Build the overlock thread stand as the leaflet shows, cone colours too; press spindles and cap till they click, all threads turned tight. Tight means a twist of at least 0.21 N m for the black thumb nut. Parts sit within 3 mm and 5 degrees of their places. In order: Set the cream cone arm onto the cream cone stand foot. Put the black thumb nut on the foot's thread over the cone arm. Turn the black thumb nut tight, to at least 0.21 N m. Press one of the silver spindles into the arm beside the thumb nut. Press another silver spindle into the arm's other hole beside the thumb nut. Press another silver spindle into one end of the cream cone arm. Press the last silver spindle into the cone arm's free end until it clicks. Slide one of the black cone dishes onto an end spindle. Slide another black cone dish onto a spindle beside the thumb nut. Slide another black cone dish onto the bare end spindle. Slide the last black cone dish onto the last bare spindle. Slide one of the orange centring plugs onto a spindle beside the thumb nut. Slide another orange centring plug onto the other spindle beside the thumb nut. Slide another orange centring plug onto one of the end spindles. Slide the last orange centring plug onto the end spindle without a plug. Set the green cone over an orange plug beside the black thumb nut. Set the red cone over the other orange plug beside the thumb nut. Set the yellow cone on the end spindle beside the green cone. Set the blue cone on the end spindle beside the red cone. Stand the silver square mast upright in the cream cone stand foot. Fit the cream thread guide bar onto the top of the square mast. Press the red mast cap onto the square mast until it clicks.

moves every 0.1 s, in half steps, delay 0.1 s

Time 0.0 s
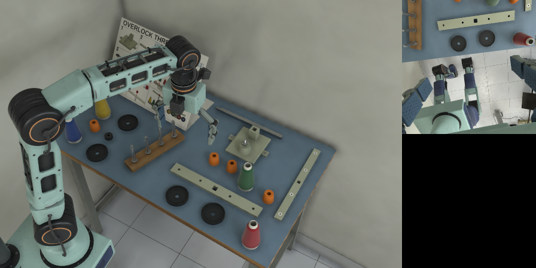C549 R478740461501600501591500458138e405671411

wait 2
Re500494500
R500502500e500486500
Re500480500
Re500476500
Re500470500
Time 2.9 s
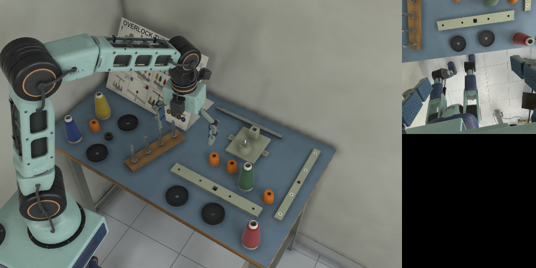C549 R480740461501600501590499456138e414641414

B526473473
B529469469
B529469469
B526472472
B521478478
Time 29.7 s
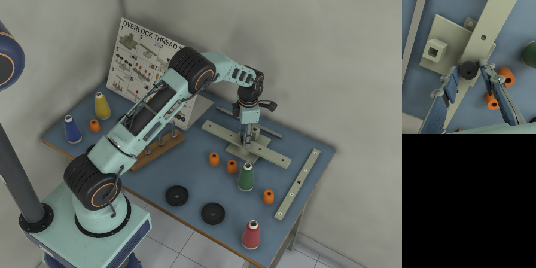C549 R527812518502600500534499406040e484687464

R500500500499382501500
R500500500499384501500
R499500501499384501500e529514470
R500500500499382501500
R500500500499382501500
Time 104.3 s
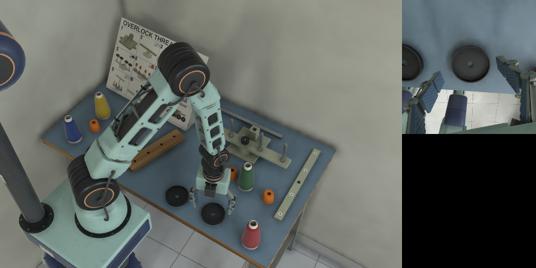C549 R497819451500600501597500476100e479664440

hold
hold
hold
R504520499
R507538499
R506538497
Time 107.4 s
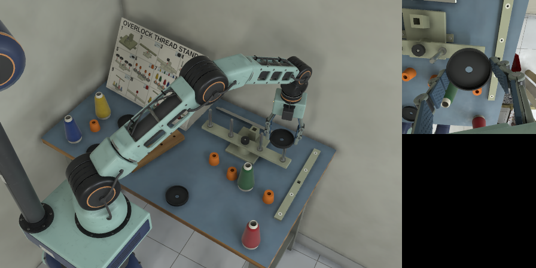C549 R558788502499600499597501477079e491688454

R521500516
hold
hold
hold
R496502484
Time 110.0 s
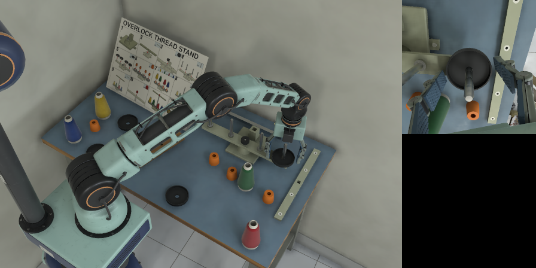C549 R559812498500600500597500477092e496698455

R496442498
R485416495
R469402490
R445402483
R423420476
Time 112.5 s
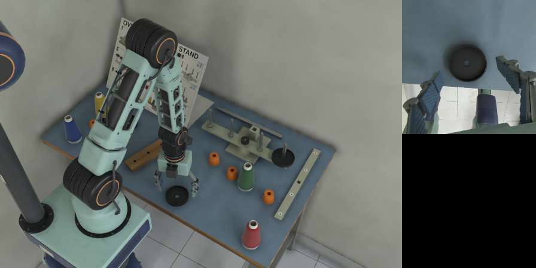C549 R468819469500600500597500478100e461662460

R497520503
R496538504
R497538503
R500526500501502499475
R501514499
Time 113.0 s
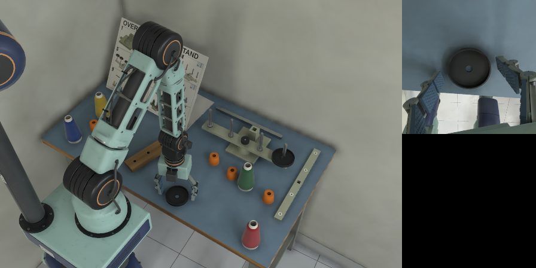C549 R467826469500600500597500477100e464669465

R499506499500500500500
hold
hold
hold
R501496501
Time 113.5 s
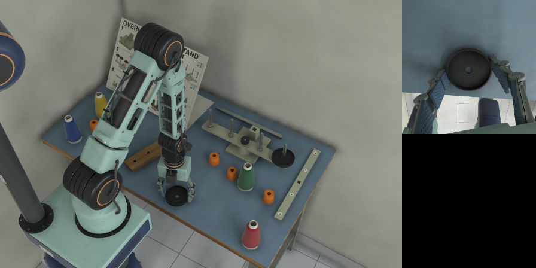C549 R467827469500600500597500477079e464669466

R507482504501498501500
R515464508500496500500
R538450520500490500500
R561440536500482500500
R581438545500478500500
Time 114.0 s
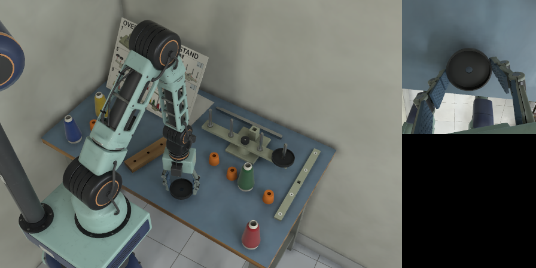C549 R475817474500600500599500485079e463661457

R587438550500476500500
R589440551500476500500
R593440553500476500500
R593446553501474499500e519504485
R594450554501474499500
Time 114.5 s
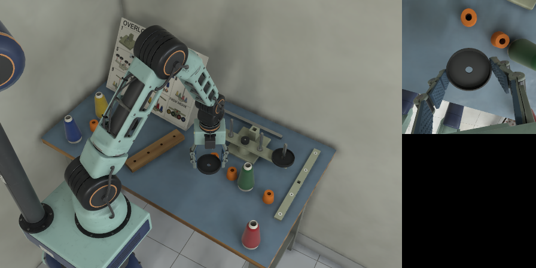C549 R500800487500600500600500508079e468659447

R594452554501474499500
R597454554501474499500
R600458557501474499500
R599466556501474499500
R596478553501474499500
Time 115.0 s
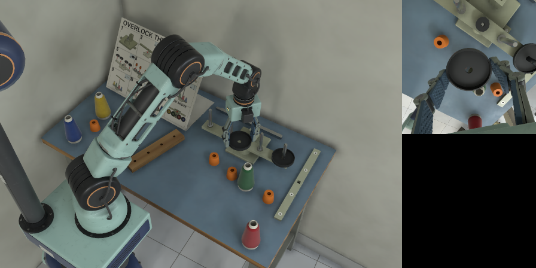C549 R526788502500600500595500532079e478668448

R583494548501478499500
R564504539503484497500
R542510524502490496500
R521508511500494497500
hold
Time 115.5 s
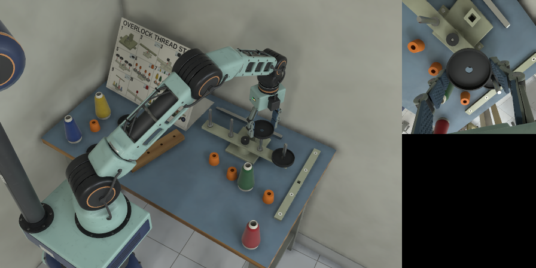C549 R540789510500600500589500545079e486680453

R500500500501500499500
hold
hold
R499512501
R497522500
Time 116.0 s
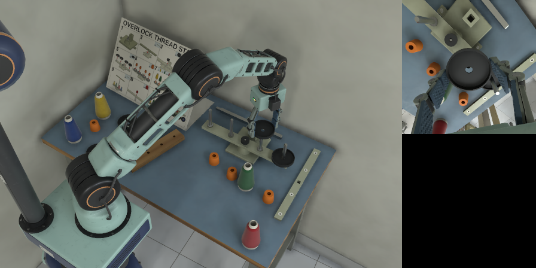C549 R540790510501600501589499545079e486680453

R499530499499500499500
R500536500
R499554501
R501570501
R501572501
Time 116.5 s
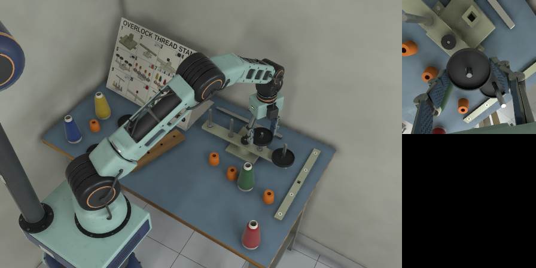C549 R540802510501600500589499545079e489686456

R500560500
R500540500
R500524500500500500500
hold
R500502500
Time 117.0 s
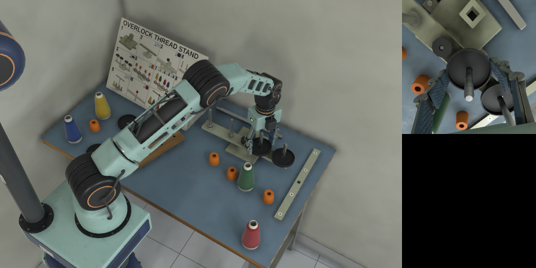C549 R540812510501600500589499545079e491692458

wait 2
R500500500500500500513
R500496500
R500478500
R497458503
R484446507500502500500
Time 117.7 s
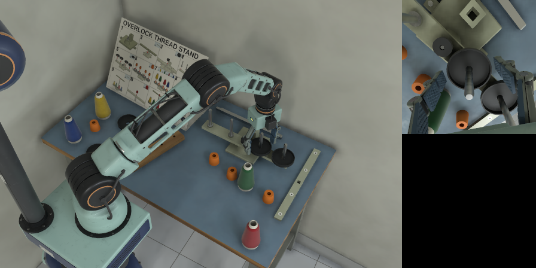C549 R540809510501600500589499545092e490689457

R463446513
R433446525500504500500
R405448534500508500500
R393452537499510501500
R391454539499510501500
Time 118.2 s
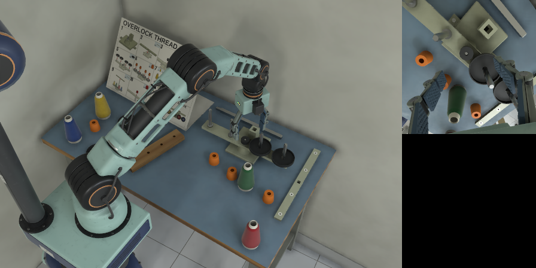C549 R523795516502600501591498541092e477674458

R390458540499508501500
R388462541499508501500
R384468543500510503500
R383476541500510503500
R381486543499510501500
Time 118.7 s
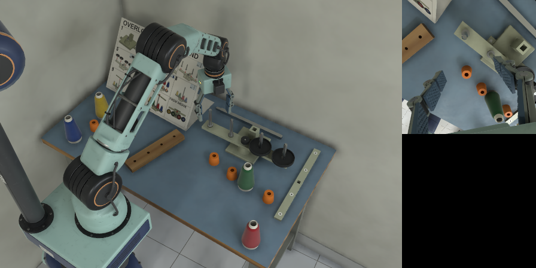C549 R493784528501600500595499532092e461664462

R384496543499510501500
R381512543501508501500
R385528541501508501500
R392542540500508500500
R394554539500508500500
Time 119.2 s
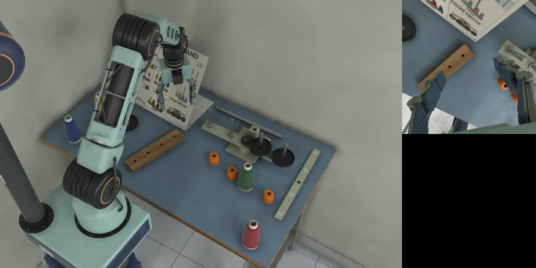C549 R461787539501600500597499524092e447665471

R395562537501508501500
R397566536501508501508
R400572536501508501500
R407574535501508501500
R411574531501508501500
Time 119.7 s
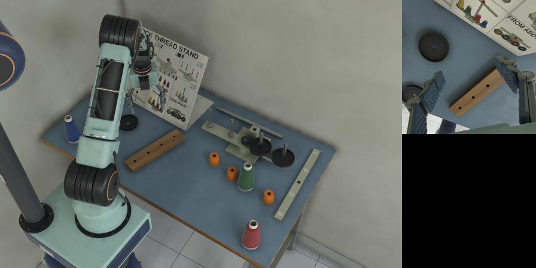C549 R433805549500600500599500517100e435678486

R423564528500506500500
R440548521500504500500
R461530514
R481514506503502500500
hold
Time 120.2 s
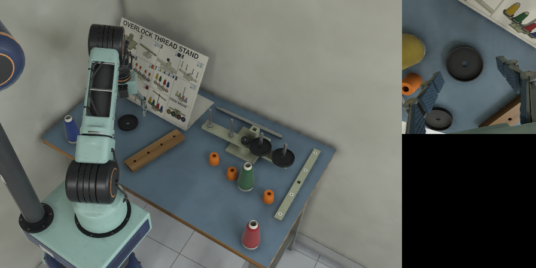C549 R417818555500600499599500512100e426688493

R500500500501500501500
hold
R500504500
R497518497
R495534494
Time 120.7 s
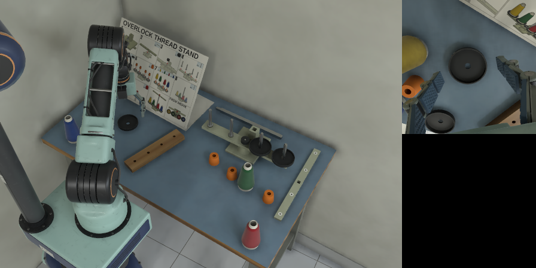C549 R416819555500600500599500512100e426688493

R496538496
R499530499500500500475
R500514500
hold
hold
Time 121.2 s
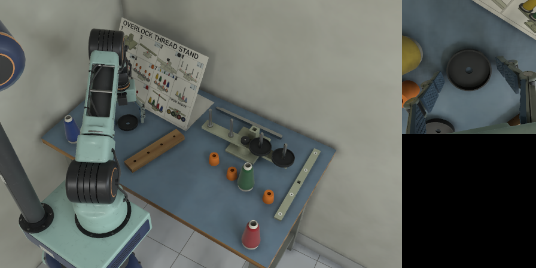C549 R416826554500600500599500512089e425692495

R500500500
hold
R501498499
R507482499
R516462499
R540446496
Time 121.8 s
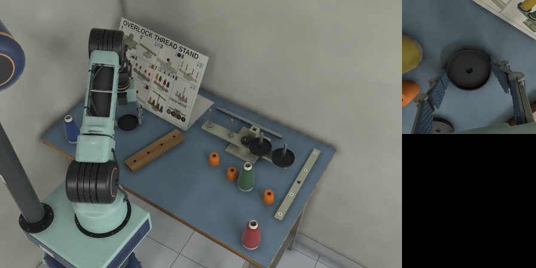C549 R417824554500600500599500512079e426689493

R565434494
R587428490
R592428490
R598430491
R597434489
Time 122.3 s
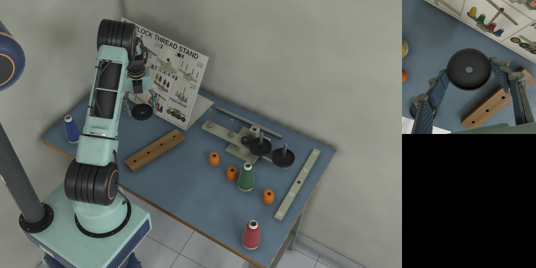C549 R437806552499600501599500512079e439677484

R602434489
R605438489501500499500
R607444488
R607448488
R608458490
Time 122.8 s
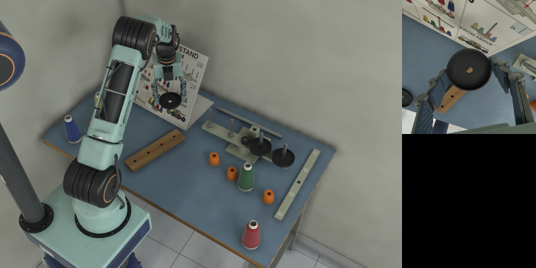C549 R465789549500600501599500512079e451671475

R611468490
R607490488
R594510489
R565522494
R538522497
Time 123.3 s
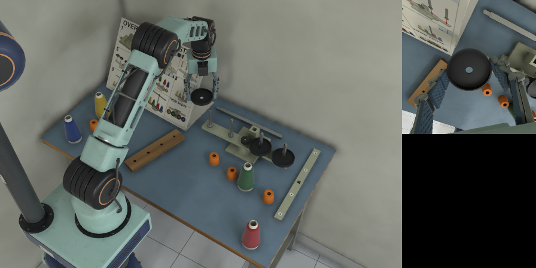C549 R492785546500600501599500512079e463676473

R517516498
hold
hold
hold
hold
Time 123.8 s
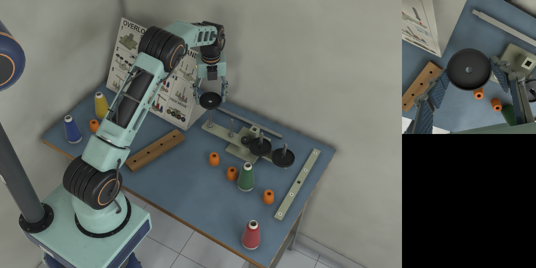C549 R496788545500600501599499512079e464677474

hold
R499502484
R500506467499500501500
R501512469
R501518480499500501500
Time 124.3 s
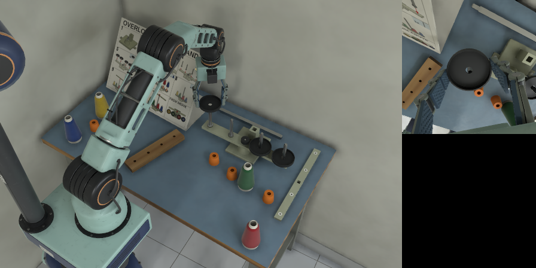C549 R496789540500600501599500512079e464675471

R500526492
R500534497
R500554500
R499570501
R499574501
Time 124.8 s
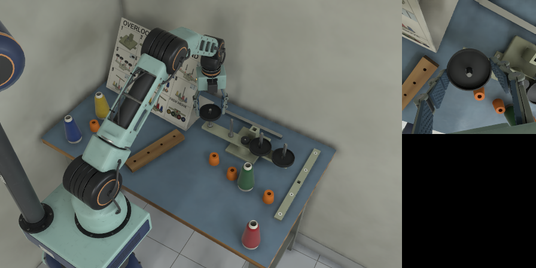C549 R496802539500600500599501512079e467681475

R500562500
R500544500
R500526500
R500510500
hold
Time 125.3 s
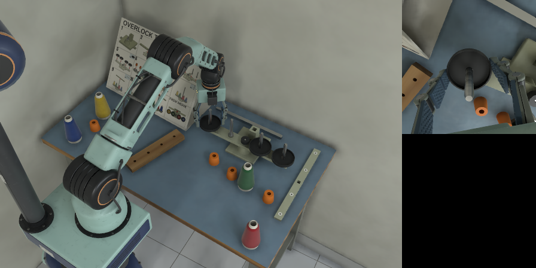C549 R496812539500600500599500512079e468686478

hold
R499502501500500500513
R499498501
R500478500
R499450499
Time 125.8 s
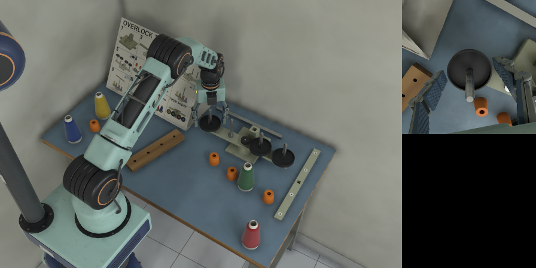C549 R496810540500600500599500512092e468685477

R486420497
R469400493
R444398487
R419408483
R396442477
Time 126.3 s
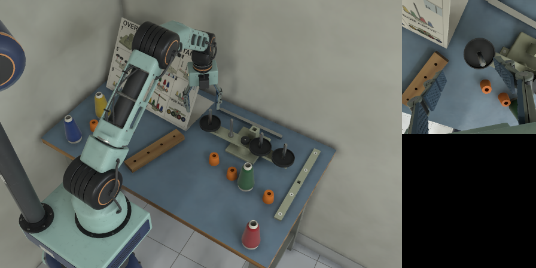C549 R484786537500600501599500512092e458668468

R381472475
R374500473
R376520473
R379536473
R379544473
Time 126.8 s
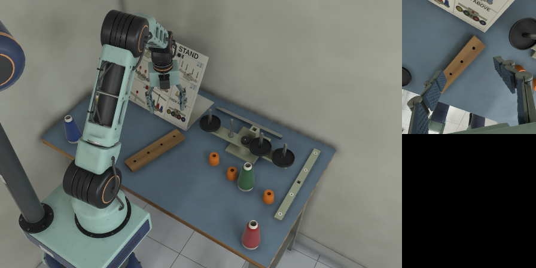C549 R451787530500600501599500512092e443658465

R383550475
R382554476
R385556476
R386558475500500500508
R386564475
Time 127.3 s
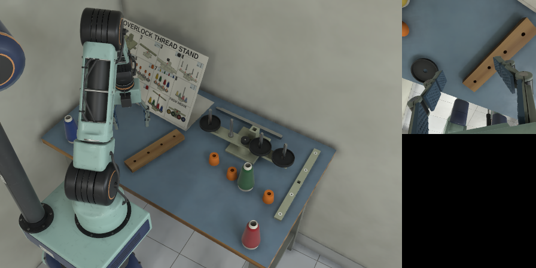C549 R419802523500600500599500512092e428661472

R393564477
R397562478
R410556480
R430544483
R454528491
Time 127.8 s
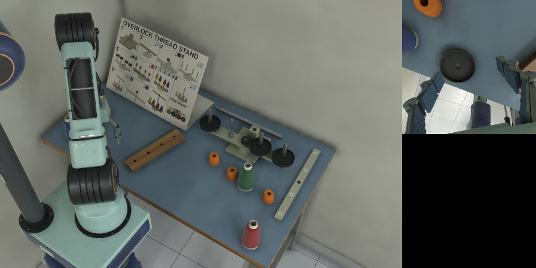C549 R394817518500600500599500512100e410670479

R477514496
hold
hold
hold
R499518499
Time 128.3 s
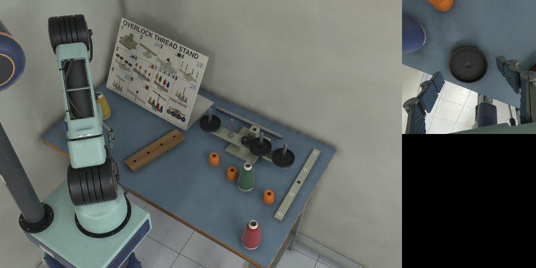C549 R391819517500600500599500512100e408671480

R497534497
R499536499
R500528500500500500475
hold
R500504500
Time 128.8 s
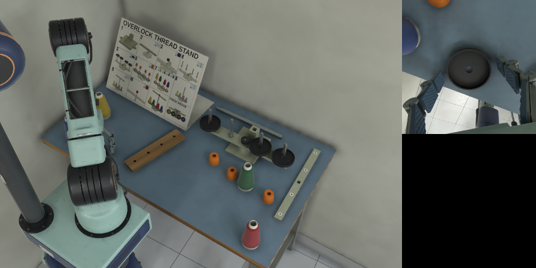C549 R391827517500600500599500512093e406676484

hold
hold
hold
R503498500
R510482502500504500500
R524464502500510500500
